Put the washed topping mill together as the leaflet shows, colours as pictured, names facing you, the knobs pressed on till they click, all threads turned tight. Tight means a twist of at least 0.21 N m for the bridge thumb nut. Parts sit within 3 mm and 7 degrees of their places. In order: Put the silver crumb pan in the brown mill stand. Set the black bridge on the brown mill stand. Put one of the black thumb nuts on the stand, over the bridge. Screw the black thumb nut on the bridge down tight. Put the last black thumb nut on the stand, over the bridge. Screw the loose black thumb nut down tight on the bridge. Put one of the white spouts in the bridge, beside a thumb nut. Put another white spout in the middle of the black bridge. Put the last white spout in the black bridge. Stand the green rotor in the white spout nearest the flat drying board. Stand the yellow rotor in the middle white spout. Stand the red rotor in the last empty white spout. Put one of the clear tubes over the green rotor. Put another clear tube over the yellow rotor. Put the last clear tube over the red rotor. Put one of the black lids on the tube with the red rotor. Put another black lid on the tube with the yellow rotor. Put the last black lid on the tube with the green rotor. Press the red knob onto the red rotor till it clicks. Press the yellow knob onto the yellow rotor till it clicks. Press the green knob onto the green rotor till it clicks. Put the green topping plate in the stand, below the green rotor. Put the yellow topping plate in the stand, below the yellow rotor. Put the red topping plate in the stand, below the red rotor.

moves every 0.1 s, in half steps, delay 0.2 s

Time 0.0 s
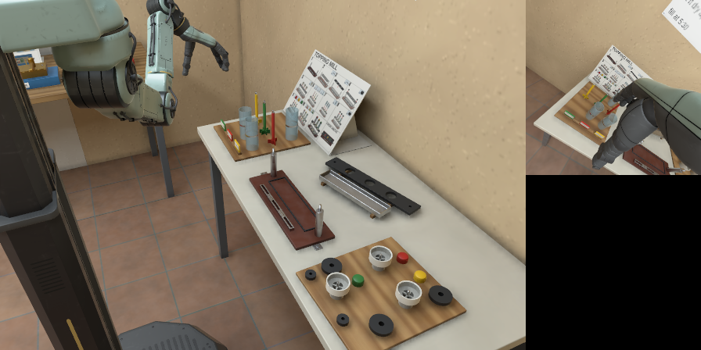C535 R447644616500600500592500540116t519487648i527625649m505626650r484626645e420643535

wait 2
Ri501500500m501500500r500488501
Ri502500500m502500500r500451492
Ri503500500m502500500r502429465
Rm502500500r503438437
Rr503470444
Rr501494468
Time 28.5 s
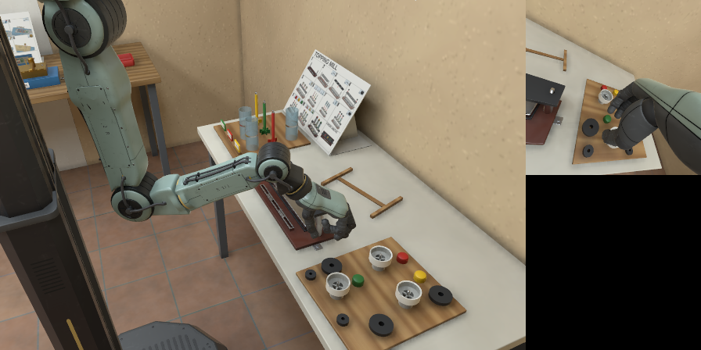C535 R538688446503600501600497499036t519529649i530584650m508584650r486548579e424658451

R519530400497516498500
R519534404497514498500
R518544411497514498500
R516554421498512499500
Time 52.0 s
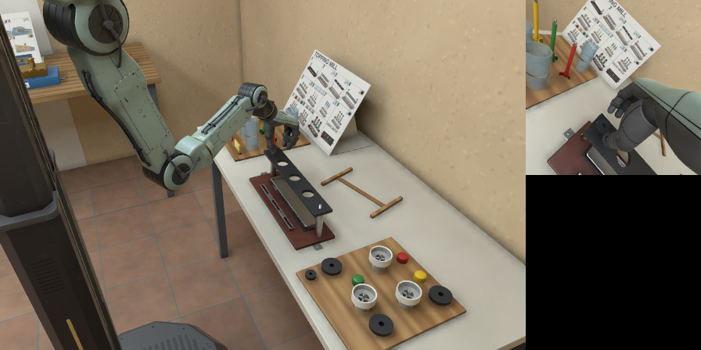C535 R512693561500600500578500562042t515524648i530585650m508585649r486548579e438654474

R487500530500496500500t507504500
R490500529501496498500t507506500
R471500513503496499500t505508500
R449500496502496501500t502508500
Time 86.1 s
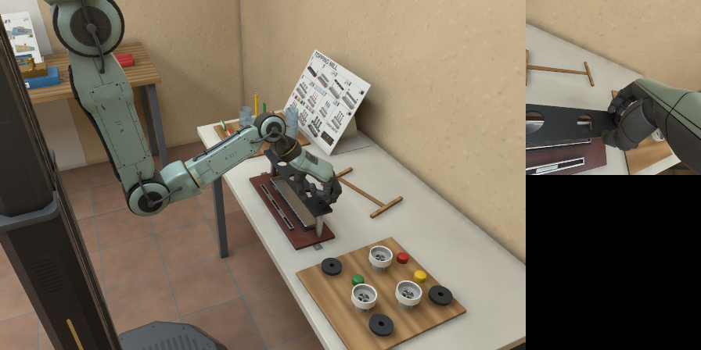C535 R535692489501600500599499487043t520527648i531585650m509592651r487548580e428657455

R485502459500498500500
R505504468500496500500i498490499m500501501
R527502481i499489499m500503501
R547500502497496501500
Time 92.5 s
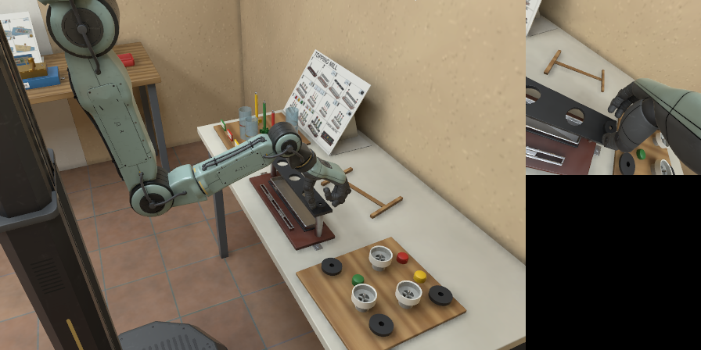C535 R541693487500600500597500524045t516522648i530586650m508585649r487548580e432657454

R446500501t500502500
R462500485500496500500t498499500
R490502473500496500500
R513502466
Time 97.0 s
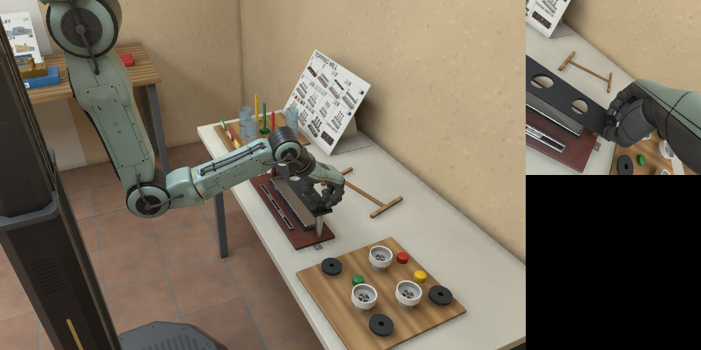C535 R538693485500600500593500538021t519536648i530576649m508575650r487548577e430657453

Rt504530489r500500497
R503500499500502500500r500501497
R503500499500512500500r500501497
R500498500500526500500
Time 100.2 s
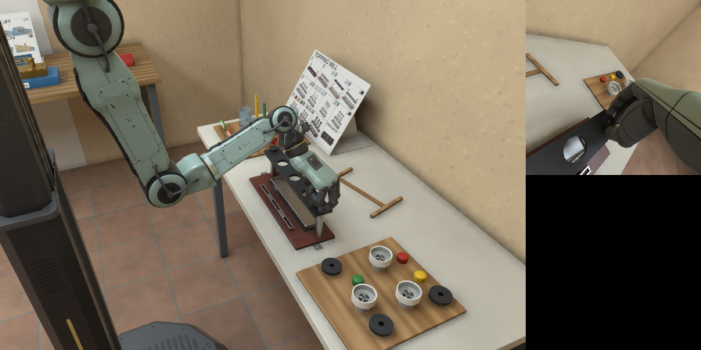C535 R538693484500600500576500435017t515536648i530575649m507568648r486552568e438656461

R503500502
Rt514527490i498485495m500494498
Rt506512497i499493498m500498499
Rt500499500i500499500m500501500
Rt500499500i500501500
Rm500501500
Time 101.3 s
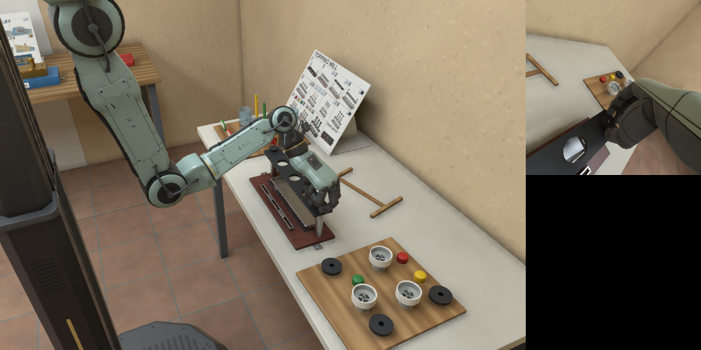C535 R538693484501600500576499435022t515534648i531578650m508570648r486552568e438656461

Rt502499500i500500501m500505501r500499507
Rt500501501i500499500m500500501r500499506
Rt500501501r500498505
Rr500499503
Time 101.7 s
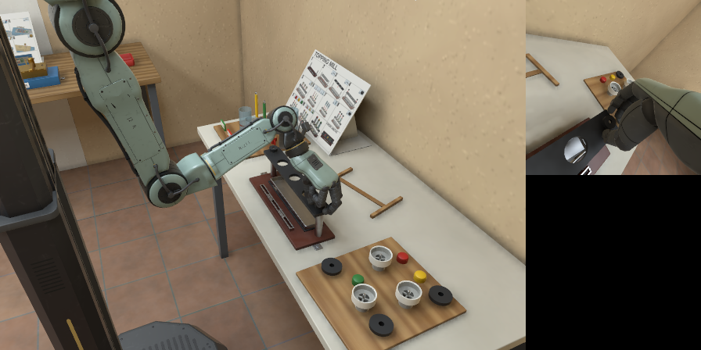C535 R538693484500600500576500435036t519529648i531584650m508583649r486550574e438656461

hold
R500498500t500499500i500501500m500502500r500500501
R502484501t500498500i500502500
R505464499t500499500i500501500
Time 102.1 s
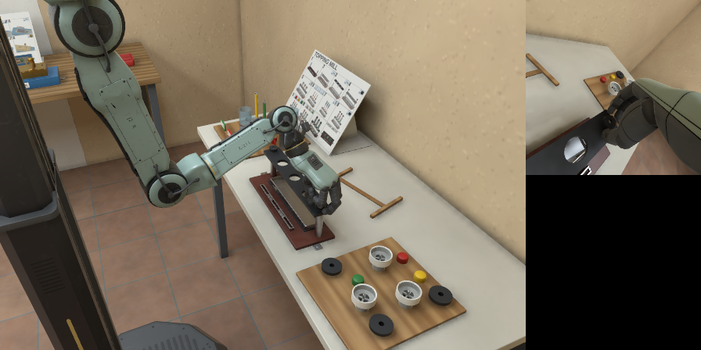C535 R538693484500600500576500435034t519530649i531582650m508582650r487548579e438656461

R521458480500494500500t500496500i500504500m500504500
R538466455500486500500t500493500i500507500m500507500
R551482433500480500500t500490500i500510500m500510500
R558498421500478500500t500489500i500511500m500511500
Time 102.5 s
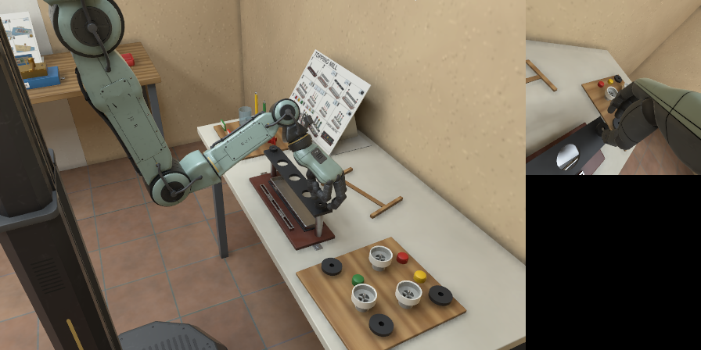C535 R541686481500600500578500438040t519527649i531585650m508586650r487548580e440655461

R562508418500476500500t500491500i500509500m500509500
R564510419500476500500
R562510418498476499500
R562510418499476497500
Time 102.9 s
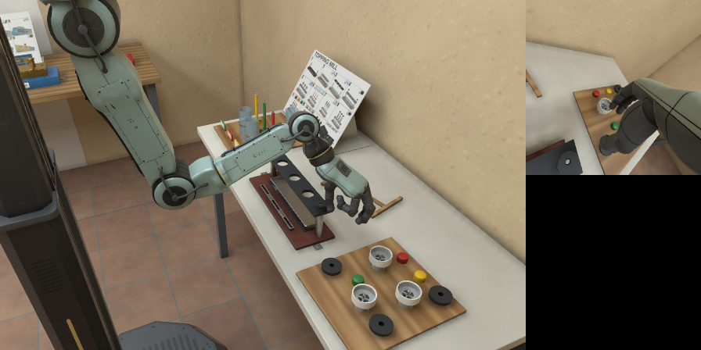C535 R552685466499600500587501450062t519516649i531597650m508597650r487548580e445655457

R562512418499476497500
R563510416499476497500
R563510416501476498500
R562512418501476498500
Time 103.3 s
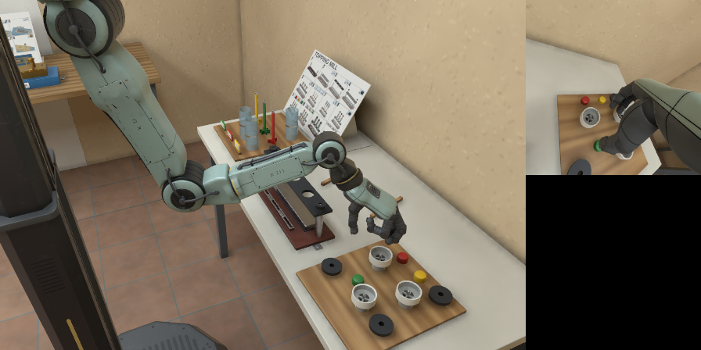C535 R568688446499600500595501470066t519514649i531599650m508599650r487548580e453652452

R560522422499478497500
R557532427499480497500
R542542444499484497500
R527552465499490497500
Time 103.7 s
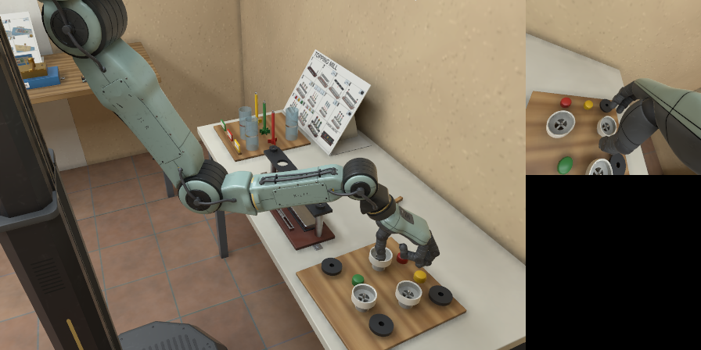C535 R581692428499600500599501487066t519514649i531599650m508599650r487548580e466647444

R512550484
R502538497
R499522502
R498510503500498500500
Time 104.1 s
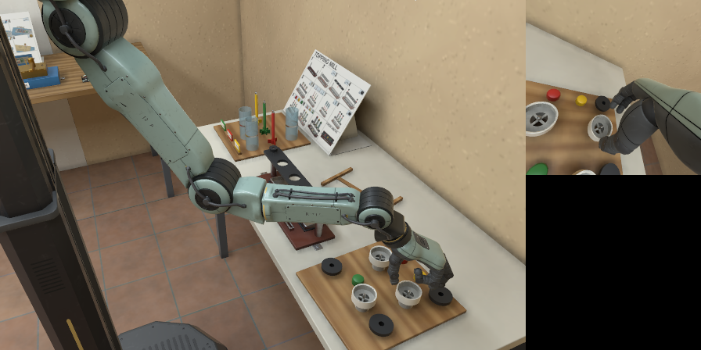C535 R587702421500600500600500494067t519514649i531599650m508599650r487548580e472642439

hold
R500500500
hold
hold
hold
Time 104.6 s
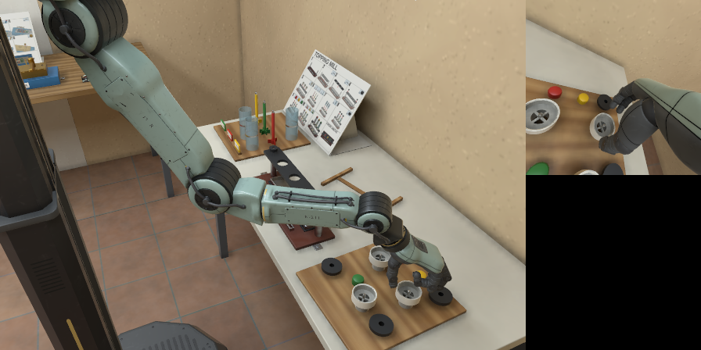C535 R586704422500600500600500494067t519514649i531599650m508599650r487548580e472642438

hold
hold
R502500501
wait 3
R499520502
R497538501t500503500i500498500m500498500
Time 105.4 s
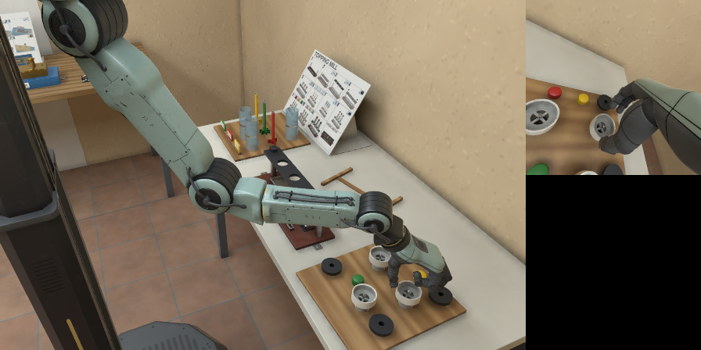C535 R587704422500600500600500494067t519514649i531599650m508599650r487548580e473642439

R497542501t500507500i500495500m500495500
R500532500
R500518500i500495500m500495500
Rt500504500i500495500m500495500
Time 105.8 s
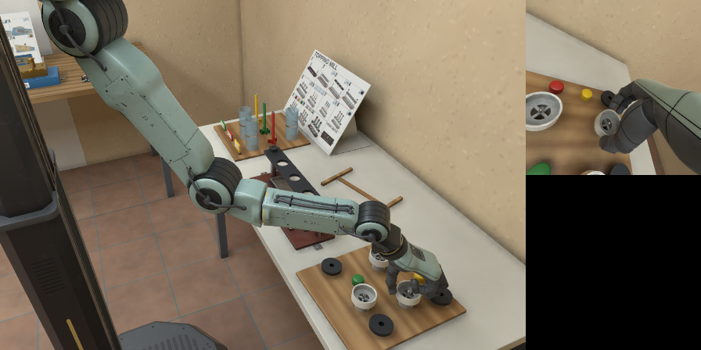C535 R586710422500600500600500495062t519516649i531597650m508597650r487548580e473642438

Rt500499500i500495500m500495500
Rt501500500i500500501m501500500
Rt501509499i500498500m500498499r500500498
Rt502519497i499494499m500495498r500500496
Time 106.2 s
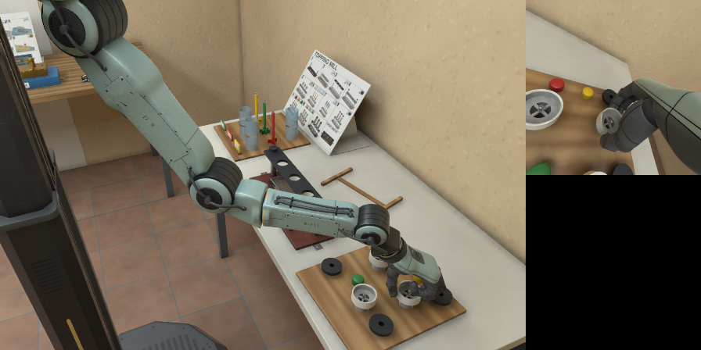C535 R586712422500600500600500495055t519518649i531592650m508591650r487548580e473642438

Rt502523496i499490498m500491498
Rr500500496
R500496500t501522496i499487498m500488498r500500497
R499478502r500500497
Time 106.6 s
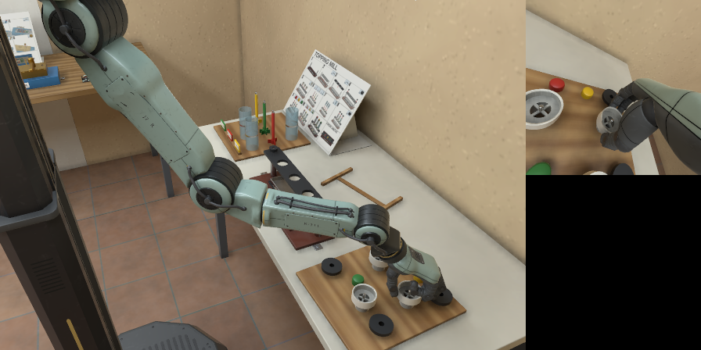C535 R586713422500600500600500494052t520522649i531593650m508592649r487548576e473642438

R498456503r500501497
R494434510r500501497
R488420521500496500500
R477420540500490500500r500501497
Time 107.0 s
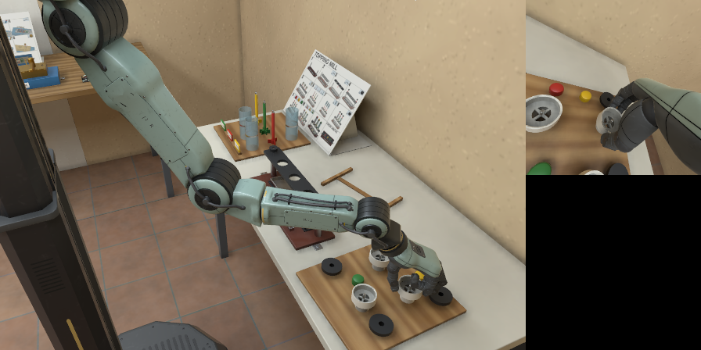C535 R586706422500600500600500494051t519521649i531592650m508591650r487549572e472643439

R466426559500486500500
R458438575501484503500
R453452584501482503500t502522496r500501498
R448464588502482501500
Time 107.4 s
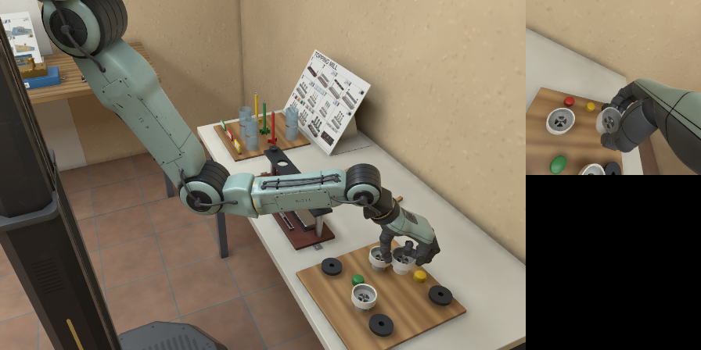C535 R581691430501600500600499500051t519521649i531592650m508591650r486550569e467646442

R447472590502480501500
R446480591501480503500
R446486591501480503500
R445490593501480503500
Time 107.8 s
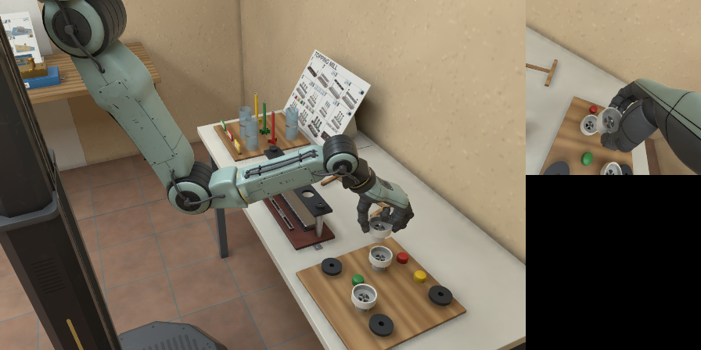C535 R569682451501600500599499516051t519521649i531592650m508591650r486551567e458650448

R445490593502480501500
R445490593502480501500
R445490593502480501500
R445490593501478503500
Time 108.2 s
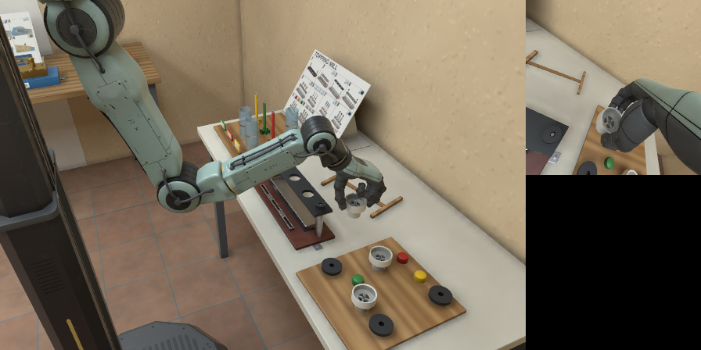C535 R557679471501600500596499530051t519521649i531592650m508591650r486551567e450653452

R445490593501478503500
R445490593502480501500
R445490593502480501500
R445488593502480501500
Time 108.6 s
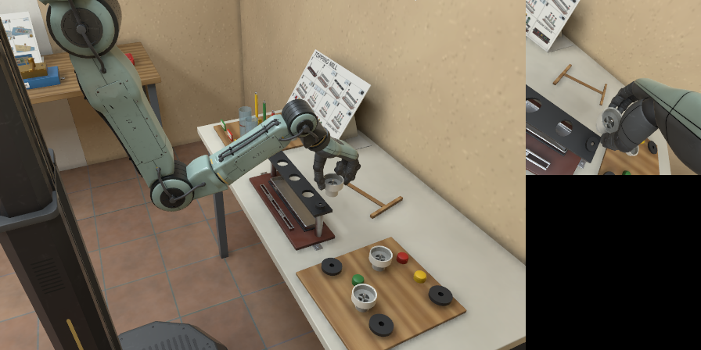C535 R545677491500600499590500544051t519521649i531592650m508591650r486551567e444655456

R445490593502480501500
R446490591502480501500
R446490591502480501500
R446490591502480501500
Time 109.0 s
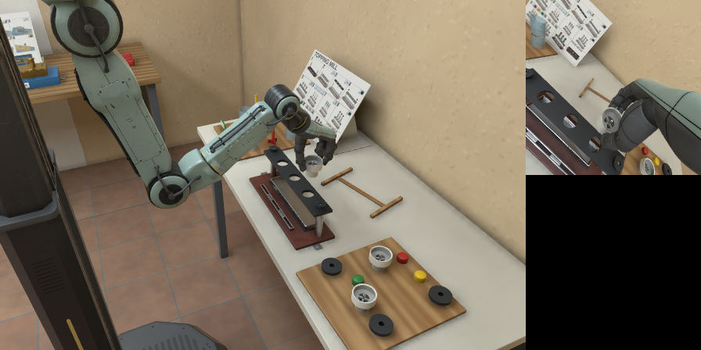C535 R534675509501600499583500555051t519521649i531592650m508591650r486551567e440656459

R446492591502480501500t503522496r500501500
R447502590502480501500
R450516585501482503500
R465536560502488501500
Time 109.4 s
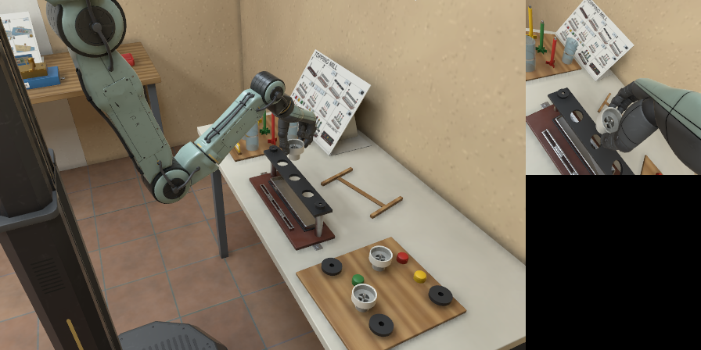C535 R521673532501600499573500568051t519521649i531592650m508591650r486552567e439655464

R480550535502492501500
R490550513502496501500
R499536502
R501520498
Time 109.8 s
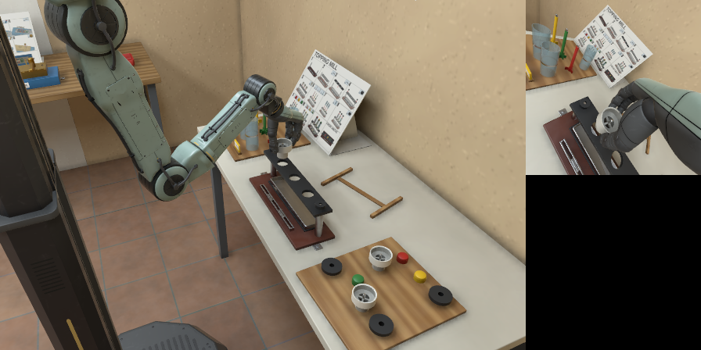C535 R514681543500600499567501574051t520521649i531592650m508591650r486552567e437655466

hold
hold
hold
hold
hold
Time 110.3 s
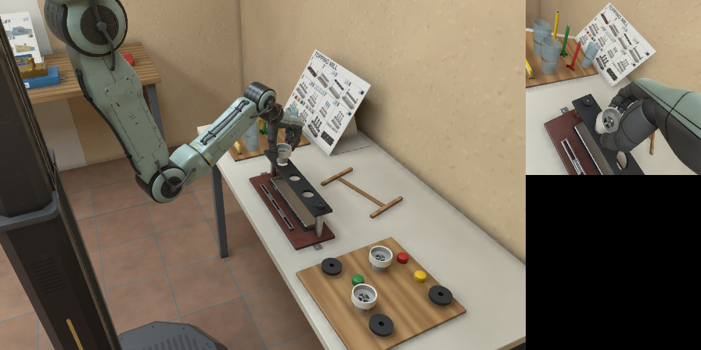C535 R514685543500600500567500574051t520521649i531592650m508591650r486552567e436656465

R500500500
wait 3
R503504499
R504508498
R501510498
R498510499
R500510500
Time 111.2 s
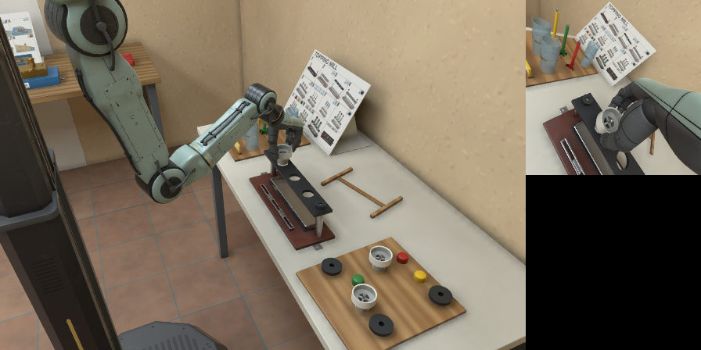C535 R515686543500600500567500574051t520521649i531592650m508591650r486552567e436656465

R500510500
R500510500
R500512500
R500512500
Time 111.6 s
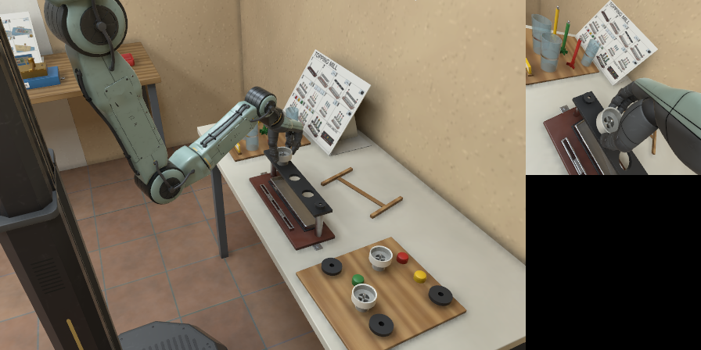C535 R514688543500600500567500574051t520521649i531592650m508591650r486552567e435656464

R500510500
R500510500
R500512500
R498512499
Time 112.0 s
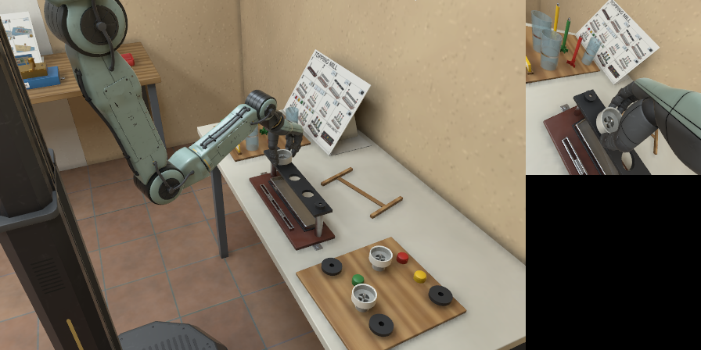C535 R515690543500600500567500574051t520521649i531592650m508591650r486552567e435656464

R498510499
R500510500
R501508498
hold
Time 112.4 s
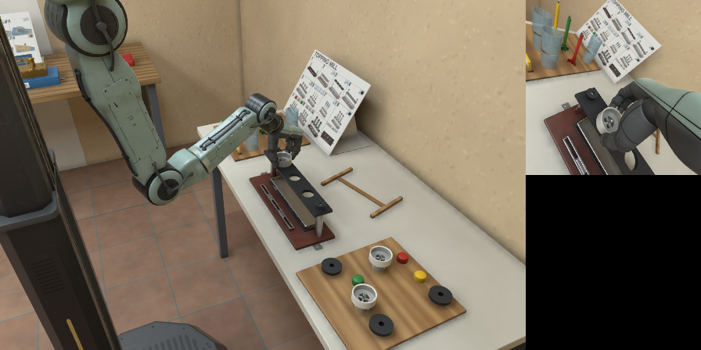C535 R514693543500600500567500574051t520521649i531592650m508591650r486552567e434656463

R500500500
Rt501522496
hold
hold
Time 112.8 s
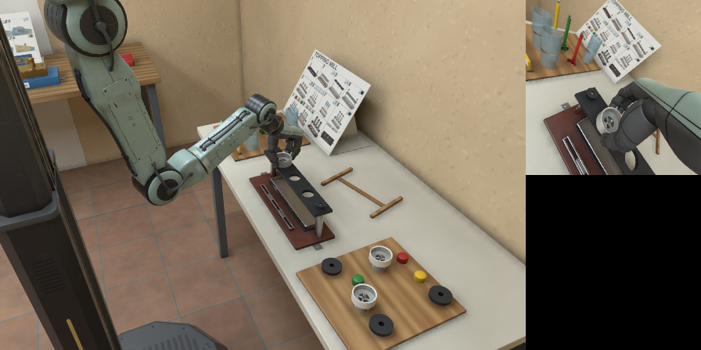C535 R514693543500600500567500574051t520521649i531592650m508591650r486552567e434656463

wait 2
Rt500511498i499494499m500495498
Rt500501500i500500501m500499500
Rt500499500i500501500m500501500
hold
Rt501500500i500501500m500501500
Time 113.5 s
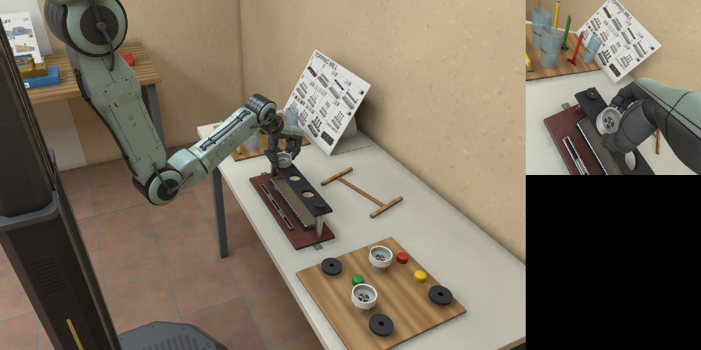C535 R514693543500600500567500574053t519520649i531592650m508591650r486552567e434656463

Ri500502500m500501500
Rt500496500i500505500m500505500
Rt500496500i500506500
Ri500505500m500503500
Ri500501500r500498504
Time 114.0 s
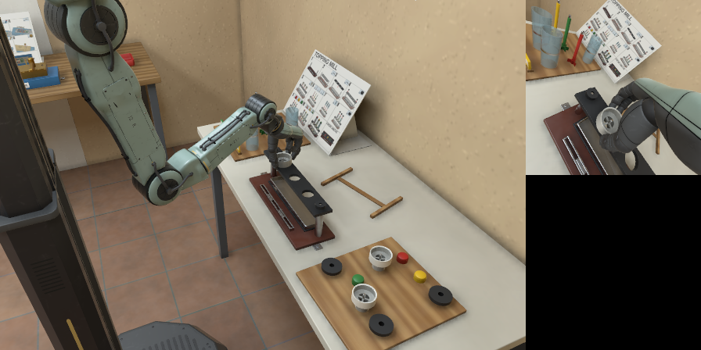C535 R514693543500600500567500574059t520517649i531596650m508595650r486552567e434656463

Rt500500499i499498500r500499506
Rt500501500r500499506
Rr500499507
hold
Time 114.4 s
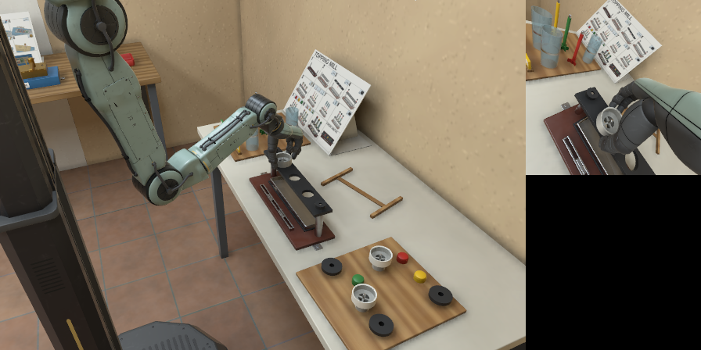C535 R514693543500600500567500574063t520515648i531598650m508597650r486551572e434656463

Rr500498505
R501488498t500497500i500502500m500502500
R501468498r500499502
R510454487500502500500
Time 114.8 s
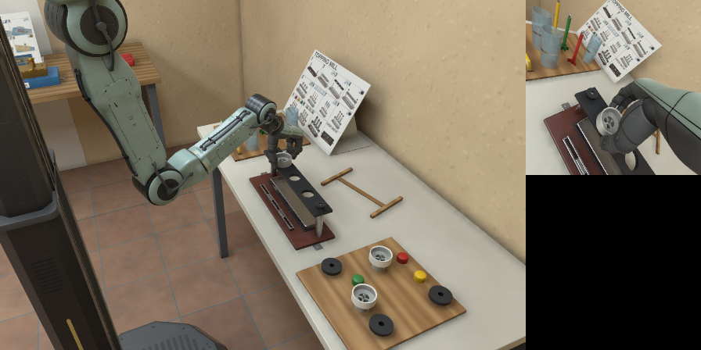C535 R514693543500600500567500574062t520516649i530597650m508597650r487549578e434656463

R522452466500506500500i500501500
R537460445500510500500
R550478427500514500500
R557494418499516502500
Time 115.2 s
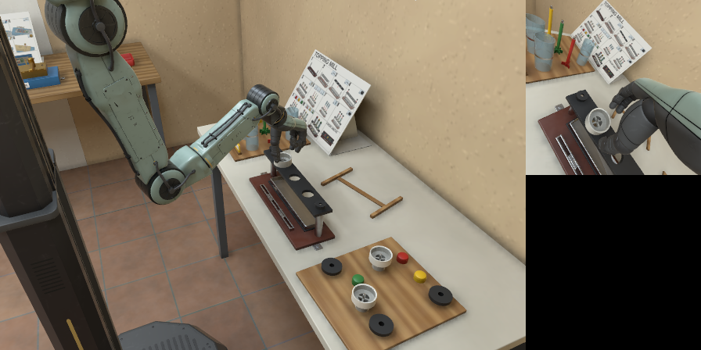C535 R518684538500600500569500572067t520513649i531599650m508599650r487548580e436656464

R559504414499516502500
R558506416498516499500
R558508416498516499500
R558508416498516499500
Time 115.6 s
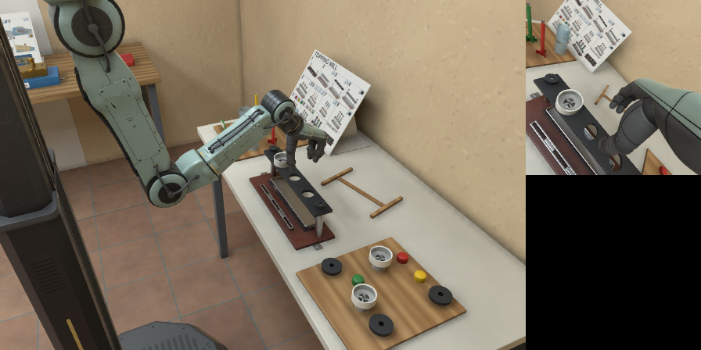C535 R529682522499600501576500565067t520513649i531599650m508599650r487548580e438656461

R558506416498516499500
R557506415498518499500
R557508415498518499500
R557508418498516499500
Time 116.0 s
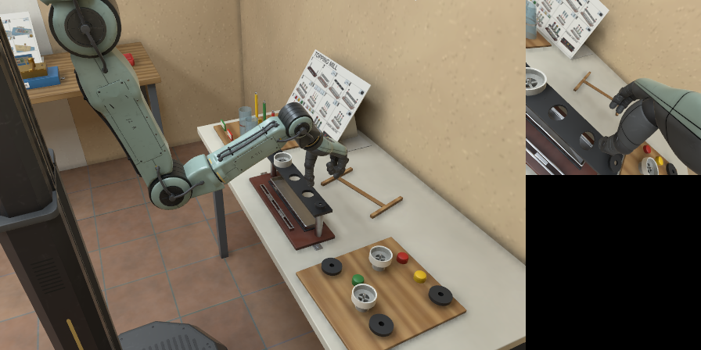C535 R543684501500600500584500554067t520513649i531599650m508599650r487548580e442655458

R557506418498516499500
R558506416498516499500
R558508416498516499500
R558510416498516499500
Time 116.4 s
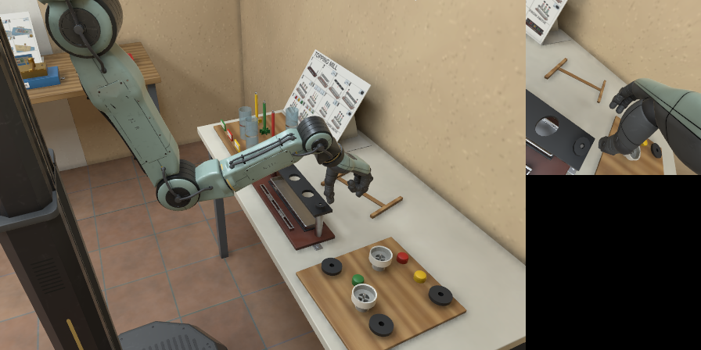C535 R556686483500600500590500543067t520513649i531599650m508599650r487548580e448654455

R557512415498518499500
R555522418499516497500
R551536425499514497500
R539548442498512499500
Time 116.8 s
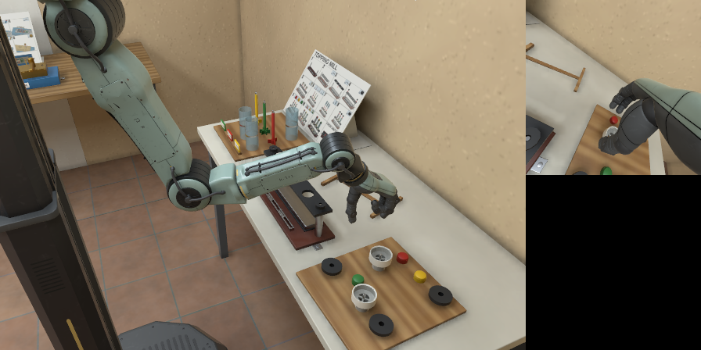C535 R567688466499600500595501533067t520513649i531599650m508599650r487548580e457651451

R526556464498508499500
R514554485
R502542497
R499526502
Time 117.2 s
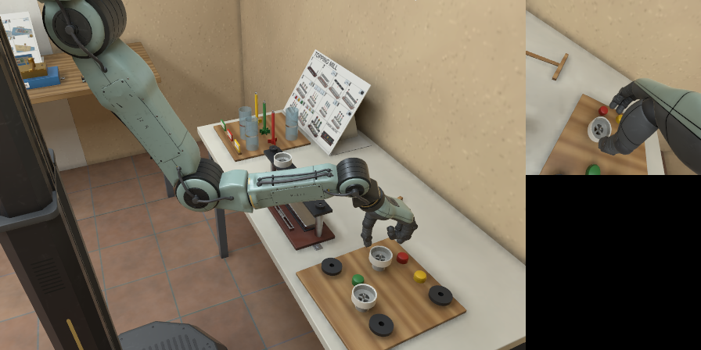C535 R576699453499600500597501524067t520513649i530599650m508599650r487548580e463648448

R499512502
hold
hold
hold
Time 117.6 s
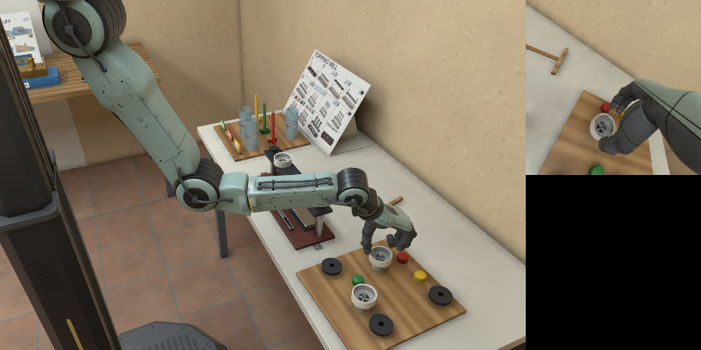C535 R576704452500600500597500524067t520513649i531599650m508599650r487548580e463648448

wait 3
R497520501
R496538500t500502500i500498500m500498500
R497540501t500505500i500495500m500495500
R500530500m500495500
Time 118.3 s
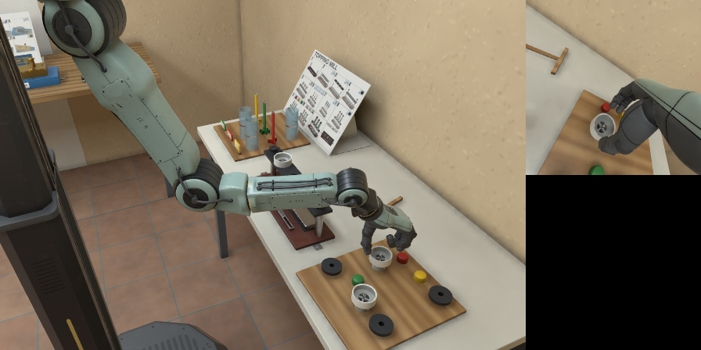C535 R576706453500600500597500524067t520513649i531599650m508599650r487548580e462648448

R500518500t500505500i500495500m500495500
Rt500504500i500495500m500495500
Rt500504500i500495500m500495500
Rt500499500i500499500m500495500
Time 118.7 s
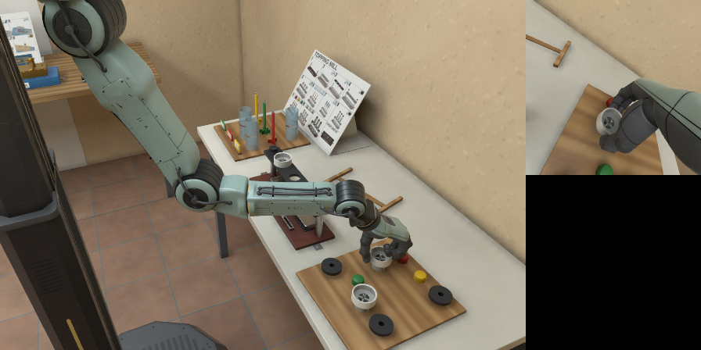C535 R576712453500600500597500524058t520518649i530594650m508594650r487548580e462649448

Rt500504499i500498499m500498499
Rt501513498i500494499m500495498r500501497
Rt501522496i499490498m500493497r500500496
Rt501523496i499489498m500491497
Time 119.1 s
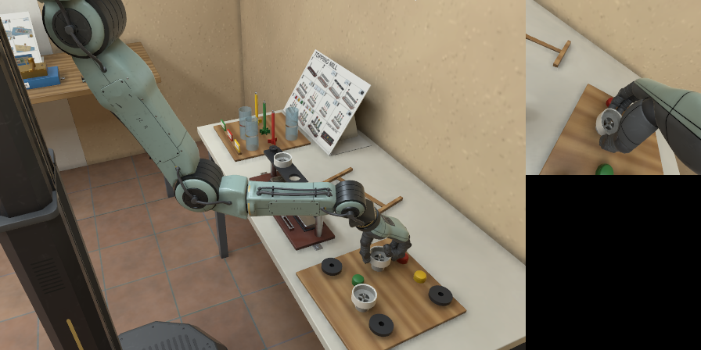C535 R576712453500600500597500524055t520517649i531591650m508590650r487548580e462649448

R500496500t501523496i499488498m499490497r500500497
R500478500r500500497
R499458502m500489498r500500497
R495438509r500501497
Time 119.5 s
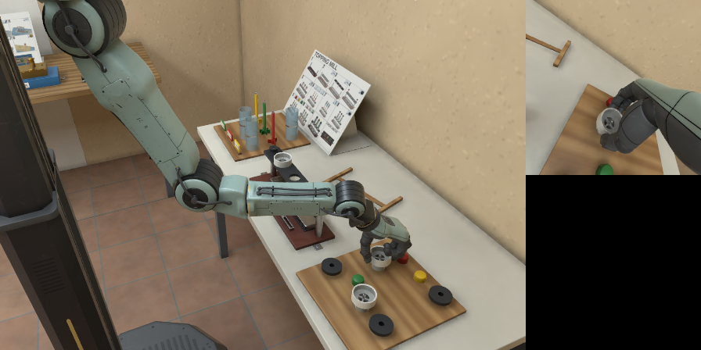C535 R576712453500600500597500524051t519520648i531591650m508590649r487548575e462649448

R487426518500498500500r500501497
R475420531500494500500
R463424548500490500500t502522496r500501497
R455434562501488503500
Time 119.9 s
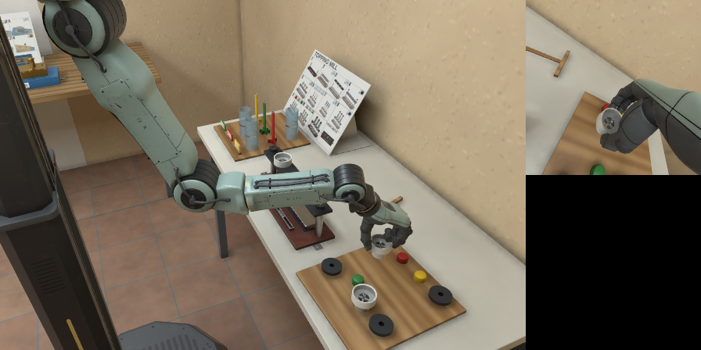C535 R575700454501600500597499525051t519520648i531590650m508589650r487549572e461649448

R450446570501488503500
R445458574501486503500r500501498
R442464579501484503500
R439472580501484503500
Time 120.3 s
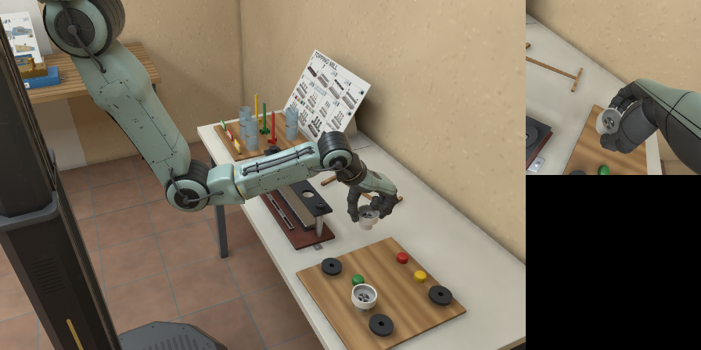C535 R565685467501600500595499532051t520520648i531590650m509589650r486550569e455652452

R438478582502484501500
R438482582502484501500
R438484582501484503500
R440484583501484503500
